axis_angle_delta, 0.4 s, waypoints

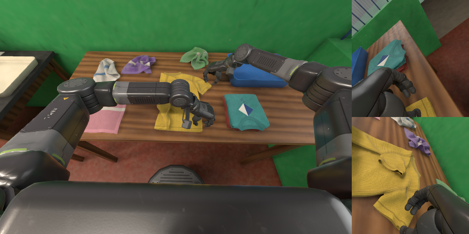R 617 -184 55, 0 1 -100, 55 84 1, 29, tips 15 25 124, 23 69 125, 6 68 125, -10 40 66, -22 39 59. L 343 -111 57, 0 0 -100, -5 100 0, 29, tips 15 -25 124, 23 -69 125, 6 -69 125, -10 -40 66, -21 -39 59. Base. Camera 82 0 565, 50 1 -87, 2 -100 0

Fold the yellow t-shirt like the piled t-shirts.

right position: 0.2 0.0 -3.9; gripper: 2.8; thumb: 0.0 0.0 0.0; index: 0.0 -0.1 0.0; middle: 0.0 0.0 0.0; little: 0.0 0.0 0.0
left position: 0.0 -0.4 -3.9; rotation: -0.91 0.19 -0.38 0.1; thumb: 0.0 -0.1 0.0; index: 0.0 0.0 0.0; middle: 0.0 0.1 0.0; ring: 0.0 0.0 0.0; little: 0.0 -0.1 -0.1
